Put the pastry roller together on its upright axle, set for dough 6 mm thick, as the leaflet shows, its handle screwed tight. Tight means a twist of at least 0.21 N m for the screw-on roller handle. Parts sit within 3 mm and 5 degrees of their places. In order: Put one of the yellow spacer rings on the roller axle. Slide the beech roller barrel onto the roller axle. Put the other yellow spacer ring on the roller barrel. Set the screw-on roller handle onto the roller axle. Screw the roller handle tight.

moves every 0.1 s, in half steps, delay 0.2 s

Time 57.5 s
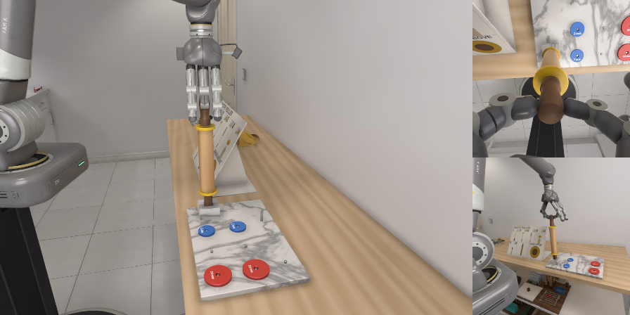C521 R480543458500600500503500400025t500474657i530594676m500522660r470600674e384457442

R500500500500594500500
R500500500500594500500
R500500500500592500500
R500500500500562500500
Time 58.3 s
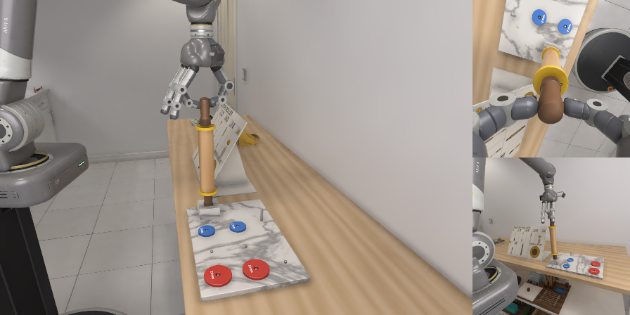C521 R480543458500600500412500453025t500474657i530594676m500522660r470600674e384457443

R500500500500492500500t500501500m500499500
R500500500500484500500t500499500m500501500
R500500500500472500500t500497500m500502500
R500502500500444500500t500496500m500503500
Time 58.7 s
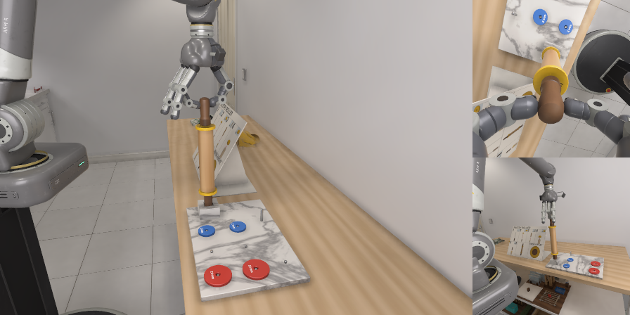C521 R480543458500600500415500447027t500473658i530594676m500523660r470600674e384457443

R500502500500418500500t500496500
R500500500500406500500t500498500i500507497m500503500r500506497
R500498500500404500500i500515492r500513491
R500498500500406500500i500522488r500512492
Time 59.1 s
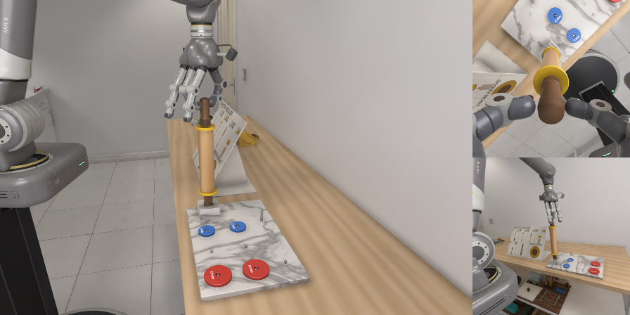C521 R480543458500600500448500414033t500470657i530594676m500526660r470601674e384457443

R500500500502406500500i500517489r500507494
R500500500502406500500i500513490r500515488
R500500500500406500500i500509493r500515488
R500500498500406500500
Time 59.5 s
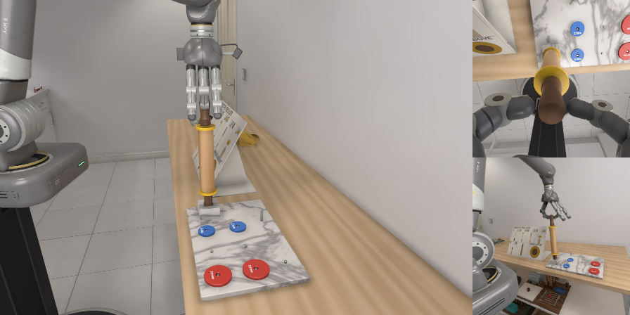C521 R480543458500600500519500402035t500469657i530616664m500527660r470610669e384457442

R500500500500404500500i500503497r500508493
R500500500500406500500i500501499
R500500500500406500500
R500500500500406500500e502502488
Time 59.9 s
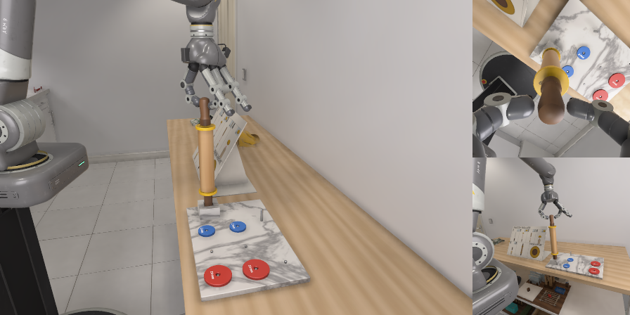C521 R480543458500600500580500440035t500469657i530623659m500528660r470623659e384457442

R500500498500406500500i500504497
R500500498500406500500
R498500502500406500500i500502498
R498500500500406500500
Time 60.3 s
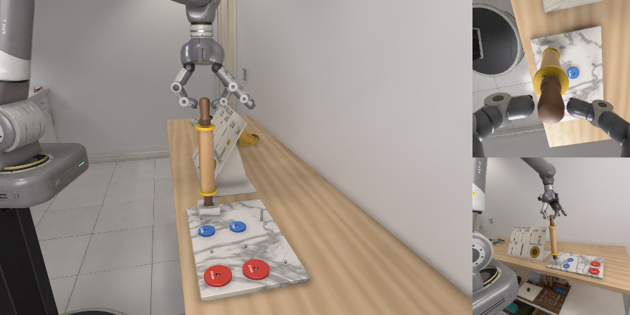C521 R480543458500600500600500509035t500469658i530624658m500528660r470624658e384457440

R500500498500404500500
R500500498500406500500
R500500500500406500500
R500500500498406500500
